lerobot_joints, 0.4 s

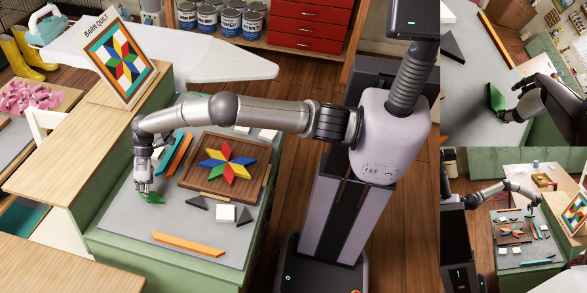R joints 130 62 -66 59 -110 75 54, 231 -645 914, 0 0 -100, 98 21 0, 33, tips 13 8 105, 13 71 106, 6 37 62, -8 34 55. Torso joints 798. Base. Camera 870 -234 1846, -67 -19 -71, -27 96 0
{"j1.pos": 130.4, "j2.pos": 61.9, "j3.pos": -66.5, "j4.pos": 58.6, "j5.pos": -110.0, "j6.pos": 74.6, "j7.pos": 54.5, "grip.pos": 41, "thumb_x.pos": 13.0, "thumb_y.pos": 8.1, "thumb_z.pos": 104.5, "index_x.pos": 12.9, "index_y.pos": 70.6, "index_z.pos": 105.5, "middle_x.pos": 5.5, "middle_y.pos": 36.8, "middle_z.pos": 62.2, "ring_x.pos": -8.3, "ring_y.pos": 34.0, "ring_z.pos": 55.1, "t1.pos": 798.2, "forward.pos": 0.0, "left.pos": 0.0, "turn_left.pos": 0.0}

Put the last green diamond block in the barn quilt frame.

{"j1.pos": 128.6, "j2.pos": 63.6, "j3.pos": -63.5, "j4.pos": 57.7, "j5.pos": -110.3, "j6.pos": 72.9, "j7.pos": 54.3, "grip.pos": 42, "thumb_x.pos": 13.0, "thumb_y.pos": 7.8, "thumb_z.pos": 104.5, "index_x.pos": 12.9, "index_y.pos": 71.1, "index_z.pos": 105.5, "middle_x.pos": 5.6, "middle_y.pos": 36.8, "middle_z.pos": 62.3, "ring_x.pos": -8.3, "ring_y.pos": 34.1, "ring_z.pos": 54.4, "t1.pos": 798.1, "forward.pos": 0.0, "left.pos": 0.0, "turn_left.pos": 0.0}
